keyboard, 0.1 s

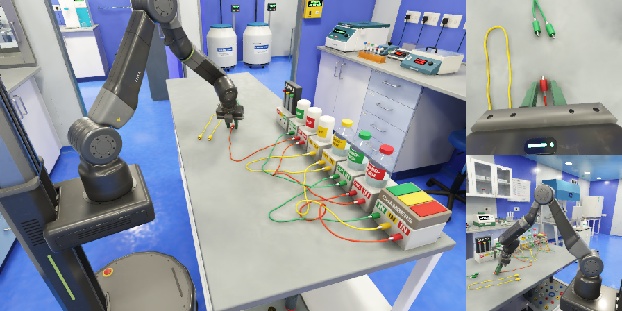R -12 531 1106, 9 88 46, 98 0 -20, 27. Base. Camera 547, -1 53 85, 100 2 0

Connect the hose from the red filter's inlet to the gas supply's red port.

> a1 r1 w1 x27
